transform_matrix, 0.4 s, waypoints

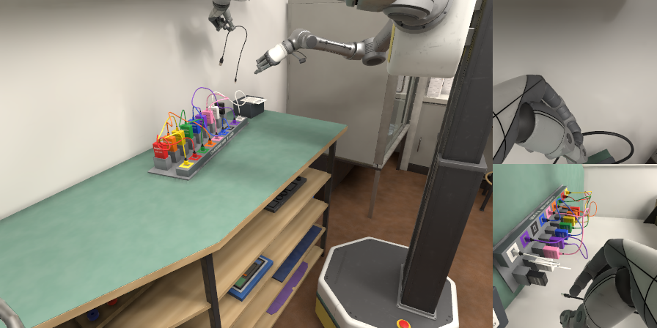R 691 -234 1051, 81 1 -58, 1 100 4, 11, tips 15 31 134, 17 69 135, 7 47 80, -11 43 71. L 782 -150 1232, -16 -56 -81, -96 27 0, 0, tips 19 -46 123, 20 -57 125, 7 -48 67, -11 -47 60. Base. Camera 59 1103 1373, 42 -77 -48, -89 -45 -4
right matrix: -0.580 0.010 0.814 0.691 0.036 0.999 0.013 -0.234 -0.814 0.036 -0.580 1.051; gripper: 0.011; thumb: 0.015 0.031 0.134; index: 0.017 0.069 0.135; middle: 0.007 0.047 0.080; ring: -0.011 0.043 0.071
left matrix: -0.214 -0.964 -0.159 0.782 -0.783 0.266 -0.562 -0.150 0.584 0.004 -0.812 1.232; gripper: 0.000; thumb: 0.019 -0.046 0.123; index: 0.020 -0.057 0.125; middle: 0.007 -0.048 0.067; ring: -0.011 -0.047 0.060
base: 0.000 0.000 0.000

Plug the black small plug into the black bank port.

right matrix: -0.631 0.022 0.775 0.737 0.022 1.000 -0.011 -0.158 -0.775 0.010 -0.631 1.070; middle: 0.007 0.048 0.080
left matrix: -0.213 -0.965 -0.154 0.811 -0.786 0.263 -0.560 -0.123 0.581 0.002 -0.814 1.236; gripper: 0.001; thumb: 0.023 -0.077 0.103; index: 0.027 -0.027 0.101; middle: 0.007 -0.049 0.067
